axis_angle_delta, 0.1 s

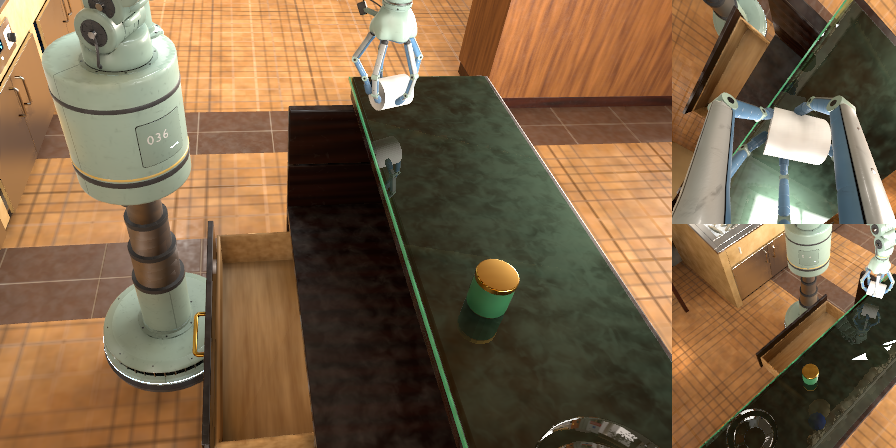R 550 302 1245, 0 0 -100, 89 46 0, 71, tips 0 -32 189, 33 -11 191, 32 44 190, -23 32 191, -28 -9 190. Camera 1088 -675 1885, -39 61 -69, 80 60 7

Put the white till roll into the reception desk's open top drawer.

position: 0.0 0.0 0.8; rotation: -0.43 0.90 -0.08 0.3; gripper: 5.7; thumb: 0.0 3.5 -1.4; index: -6.1 2.3 -3.5; middle: -3.8 -5.1 -2.1; ring: 4.1 -5.2 -3.2; little: 5.1 1.9 -2.8
